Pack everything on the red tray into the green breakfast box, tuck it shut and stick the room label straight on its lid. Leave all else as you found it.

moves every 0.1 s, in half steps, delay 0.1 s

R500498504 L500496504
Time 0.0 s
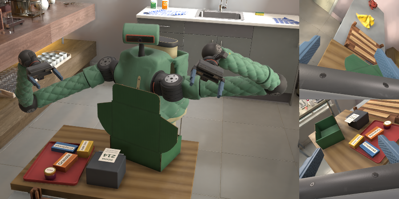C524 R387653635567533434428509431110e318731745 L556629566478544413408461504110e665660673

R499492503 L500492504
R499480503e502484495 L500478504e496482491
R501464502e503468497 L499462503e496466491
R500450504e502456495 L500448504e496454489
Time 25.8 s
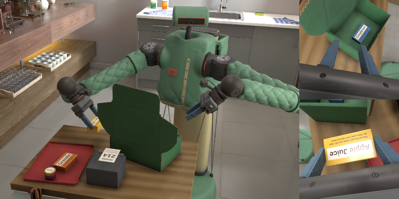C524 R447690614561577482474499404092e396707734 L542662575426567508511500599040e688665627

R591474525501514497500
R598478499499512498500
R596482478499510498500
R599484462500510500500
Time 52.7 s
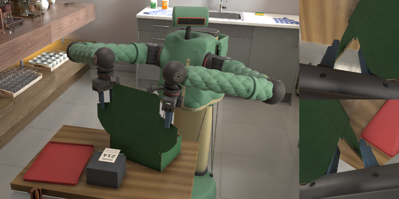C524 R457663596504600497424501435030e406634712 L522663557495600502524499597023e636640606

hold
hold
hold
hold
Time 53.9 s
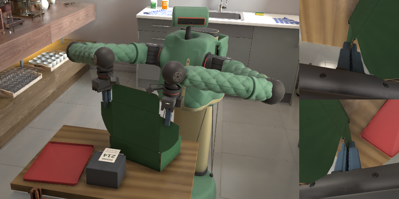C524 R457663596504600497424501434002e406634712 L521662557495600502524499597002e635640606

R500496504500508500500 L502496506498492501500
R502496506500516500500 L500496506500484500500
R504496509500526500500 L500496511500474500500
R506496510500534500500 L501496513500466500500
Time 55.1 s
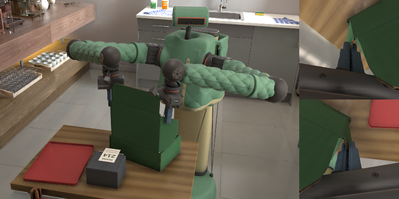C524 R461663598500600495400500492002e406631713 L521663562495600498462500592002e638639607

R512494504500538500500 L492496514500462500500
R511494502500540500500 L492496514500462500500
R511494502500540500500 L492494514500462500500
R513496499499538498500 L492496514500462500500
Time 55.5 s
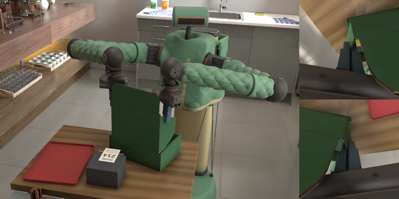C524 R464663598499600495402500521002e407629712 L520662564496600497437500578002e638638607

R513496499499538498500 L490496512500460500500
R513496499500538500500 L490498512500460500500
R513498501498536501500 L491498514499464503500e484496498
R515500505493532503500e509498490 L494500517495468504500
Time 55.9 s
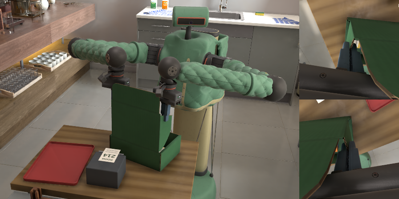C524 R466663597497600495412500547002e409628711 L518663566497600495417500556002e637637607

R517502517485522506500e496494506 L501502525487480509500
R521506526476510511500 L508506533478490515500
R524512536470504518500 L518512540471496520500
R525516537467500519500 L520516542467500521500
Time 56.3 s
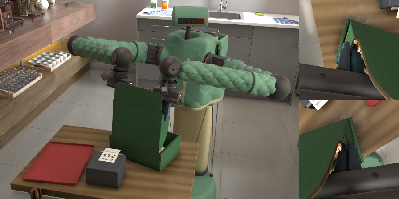C524 R470664601489598483420501560002e405625716 L520664570491598483410499544002e647638610

R523520536467498519500 L520520540467502521500
R523524536467498521500 L517524538467502521500
R520526535469498520500 L516528535469502520500
R519528533469498519500 L516530535469502520500
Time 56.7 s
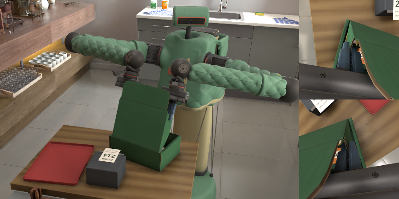C524 R474669608475588460419504559002e401624723 L524669578476588459411496545002e662644614

R518530530469498519500 L515532533469502519500
R517534528467500521500 L515536533467502521500
R516536526467500521500 L511538530467502521500
R516538524467498521500e502520489 L511540528467502519500e536540516
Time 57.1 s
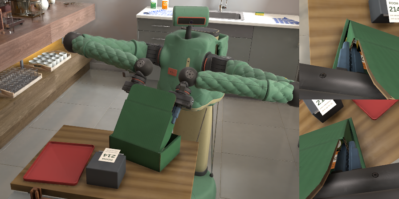C524 R477675613464574443419506558002e399625724 L527675583466574442411494546002e671649617

R512540521467498521500e506522483 L509540524469502519500e530540516
R512538519471498520500e508526477 L507538523470502518500e527542513
R509530513476500516500e508526477 L505532518477502513500
R508522510483498511500 L503522514484502508500
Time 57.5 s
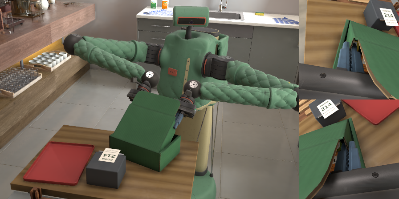C524 R480685618454551427418507557002e400629721 L530684587456550426412492547002e680659621

R505510507491498505500 L499512509493502505500
L497502508498502501500
hold
hold
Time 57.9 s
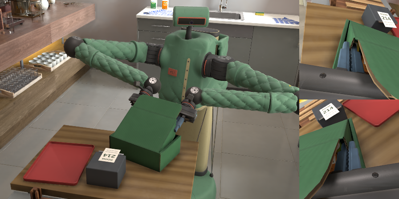C524 R480687618453545424418508556002e400630720 L530687588454545423412492547002e681661622

L497498503499502498516
hold
hold
hold
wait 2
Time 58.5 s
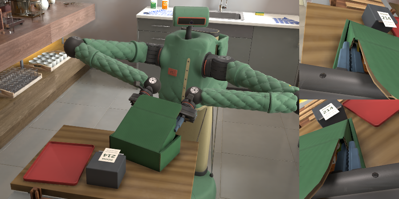C524 R481687618453545424418508556002e400630720 L530687588454545423413492548018e681661622

L500498504
L504492511
L513486523
L526476533502504499500
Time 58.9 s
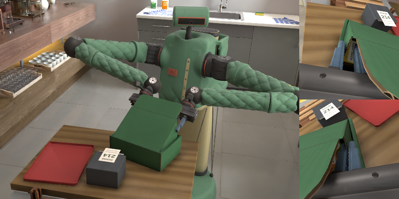C524 R481687618453545424417508556002e400630720 L531686589454545423413493548018e681661622

L538470537506508498500e543486528
L547468516511516496500e562480545
L553468493518522495500
L547468467521528494500
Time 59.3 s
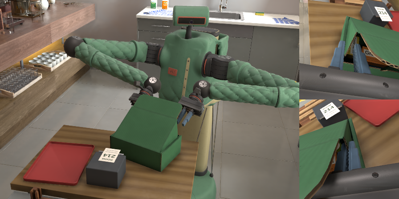C524 R481687618453545424417508555002e400631720 L541680593448552432418490556018e695657632

R498498501500500500500 L531464452521530494500
L504464445521530494500
L479464446523530493540
L449472457523530493540
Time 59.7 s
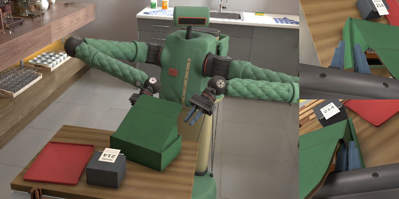C524 R481687618453545424417507555002e400631721 L543674582438564455431483571018e698655635

L428482470521530492540
L414496482521530492540e409480436
L406504489521530492540
L399510494521530492540
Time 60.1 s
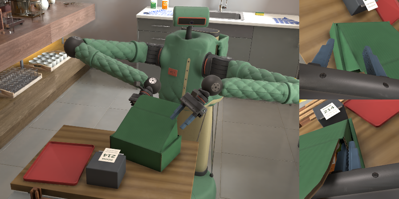C524 R481687618453545424417508555002e400631721 L529672577434572477445475580058e687652626

L398516496520530490540
L399520500520530490527
L403522503520528490500
L408528505520528490500
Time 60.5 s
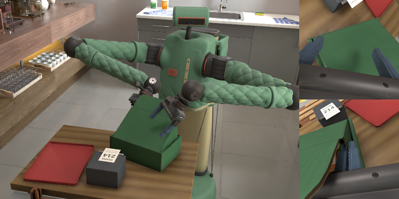C524 R481687618453545424417508555002e400630720 L508677575437578503462466586098e664651614

L417532508521530492500
L436540512521528492500
L456540515517522494500e422524481
L476540516509514496500
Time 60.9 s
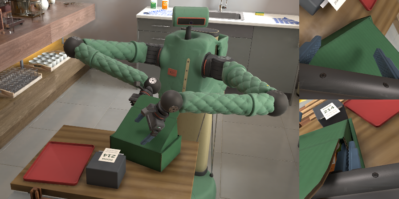C524 R481687618453545424417508555002e400630720 L491686577446579529479453586106e639656605

L492534514504508499500
L504526511
R500498504500500500516 L503516507
L500506506
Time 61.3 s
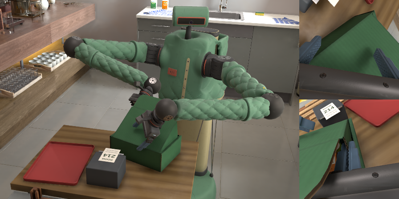C524 R481687618453545424417507555002e400630720 L490692579447578533481452586106e638659605

L500500504
R499496503
R501496504
R507490512
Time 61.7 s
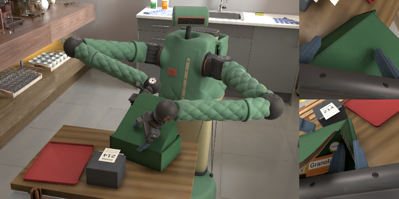C524 R481687618453545424417507555018e400630720 L490692579447578533481452586106e638659605

R513484523
R528474539504500499500 L500496504499500498500
R543466550507500497500e512482491
R562458549512500493500e526474479
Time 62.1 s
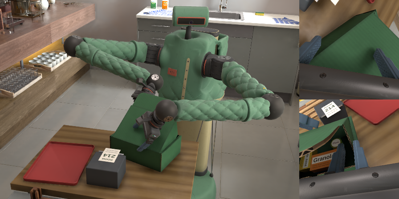C524 R485683624454547425417507555018e401629720 L490692579448579533481452585106e638659605

R578456541520498490500e535472469
R592450529525496488500e546472459
R596450517527496487482e554476451
R594448500527498487500e557480448 L499498503
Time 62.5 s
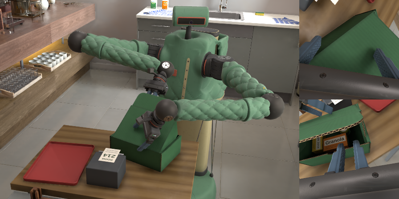C524 R504673631459562433416504555018e411619712 L491692579448579533481452586106e638659605

R586442484527498487500e558482450
R571440466525498488500
R555444453524496489500
R537454456518496491500
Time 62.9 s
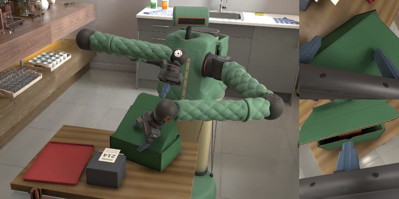C524 R519663626465576445416501554000e421615705 L490692579448579533481452585106e637659605

R522468468510498494500
R509482486
R501492497500500500500
R499496503500500500500
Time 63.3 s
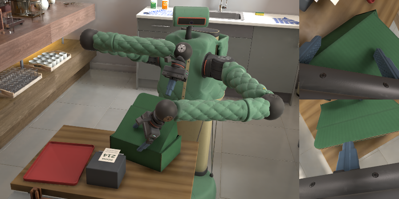C524 R523658619469581450415500553000e427614700 L490692579448579533481452585106e637659605

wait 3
L499498503
R500498504 L499500503
hold
R499498503
hold
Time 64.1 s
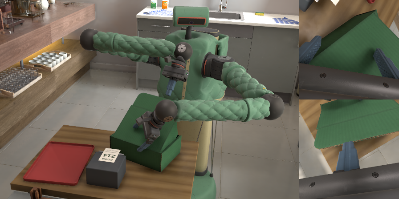C524 R523658619469581450415500553000e427614700 L490692579448579533481452585106e637659605

hold
R498504501 L501498504
R497512499498498501500
R497520497 L503496503
R497524497496498501500 L506496504
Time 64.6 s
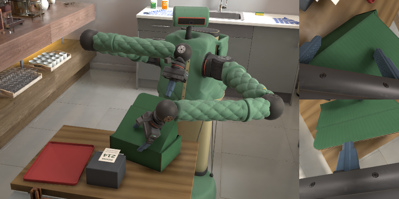C524 R523660619469580449415500552000e426616700 L491692579448579533481452585106e638659605

R501524502495498504500
R503522507491498505500 L501498504
R503526507490500506500
R500528506490500506500
